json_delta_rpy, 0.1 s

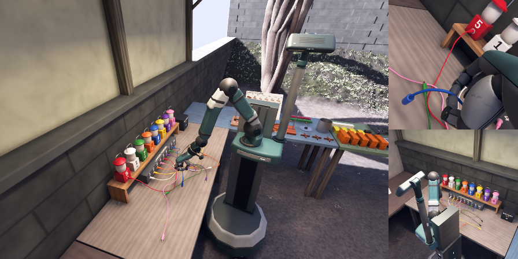R 388 -337 924, 14 1 -99, 54 -84 7, 0, tips 17 39 106, 20 52 108, 7 44 66. Base. Camera 1144 123 1752, -77 -38 -51, -45 89 2

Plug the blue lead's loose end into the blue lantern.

{"arm": {"position": {"x": 5.6, "y": 12.8, "z": -9.6}, "rotation": {"roll": 2.6, "pitch": -2.3, "yaw": -2.4}, "middle": {"middle_x": 0.0, "middle_y": 0.7, "middle_z": -1.2}}}
